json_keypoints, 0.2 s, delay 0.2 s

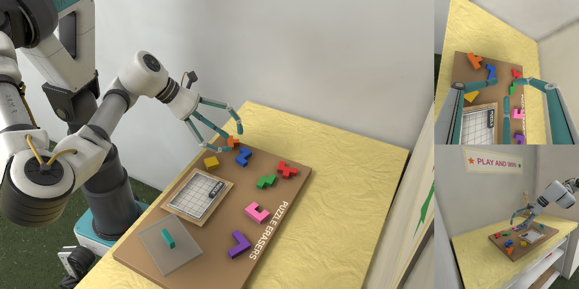R 473 35 138, 60 31 -74, 74 -57 36, 46, tips 0 -30 200, 25 14 200, -25 14 200. Camera 785 -675 800, -33 67 -66, 91 41 -4
{"arm": {"points": [400.6, -2.7, 226.0, 448.3, 53.6, 125.8, 496.9, 16.5, 149.7], "thumb": [0.0, -29.7, 199.5], "index": [25.2, 14.5, 199.5], "middle": [-25.2, 14.4, 199.6]}}

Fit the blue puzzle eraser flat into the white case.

{"arm": {"points": [416.3, 12.7, 221.2, 457.2, 57.0, 114.5, 495.2, 28.8, 128.8], "thumb": [0.0, -24.4, 199.0], "index": [20.5, 11.6, 198.9], "middle": [-20.0, 11.5, 199.0]}}
